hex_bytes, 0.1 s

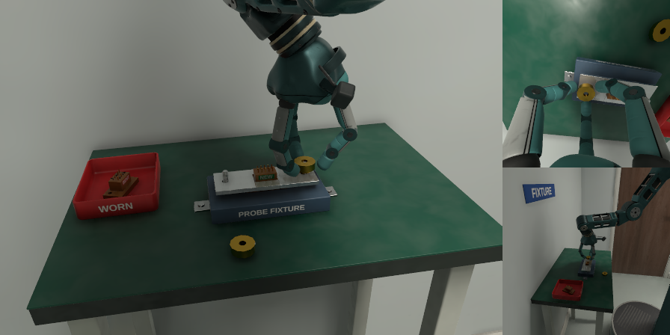R 64 266 502, 0 100 0, -98 0 21, 32, tips 0 -25 151, 22 13 152, -20 12 151. Base. Camera 326, -2 48 88, 100 4 0

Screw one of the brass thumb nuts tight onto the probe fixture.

80080080080080068DBF5800800800800800800800800800800800800
